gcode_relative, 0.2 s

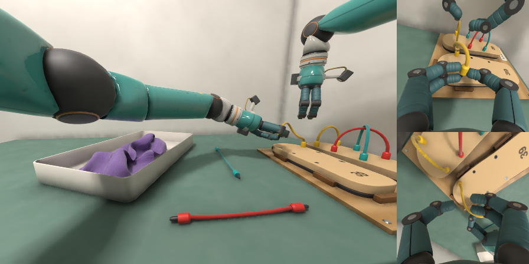R 623 -295 118, 0 0 -100, -90 45 0, 25, tips 0 -22 130, 12 20 131, -12 20 131. L 606 -226 67, 1 -93 -37, -97 -10 22, 7, tips 0 14 130, 12 -10 130, -12 -10 131. Base. Camera 194 5 161, 98 5 -20, 6 -100 0

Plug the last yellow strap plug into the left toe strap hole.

T1 G91 G1 X-0.4 Y5.8 Z8.9 A0.0 B-0.3 C-14.6 S24.3
T2 G91 G1 X0.7 Y-0.5 Z1.7 A0.5 B-0.5 C0.0 S0.0
